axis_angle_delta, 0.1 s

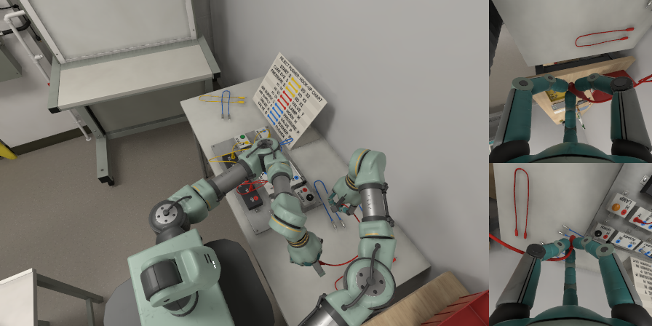R 555 76 253, 0 0 -100, 15 99 0, 6, tips 0 -10 147, 10 6 147, -10 5 147. L 387 -40 222, 30 -39 -87, 86 51 7, 11, tips 0 16 132, 11 -6 131, -10 -6 131. Base. Camera 108 -133 1044, 25 52 -82, 90 -43 0

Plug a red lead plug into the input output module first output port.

right position: 0.0 0.0 0.0; rotation: -0.97 -0.19 0.16 0.1; gripper: 0.3; thumb: 0.0 0.1 0.0; index: -0.1 -0.1 -0.1; middle: 0.1 0.0 0.0
left position: 0.0 0.0 0.0; rotation: -0.86 -0.50 -0.11 0.1; gripper: 0.0; thumb: 0.0 -0.7 -0.5; index: -0.1 0.5 -0.2; middle: 0.0 0.4 -0.1
base: 0.0 0.0 2.6
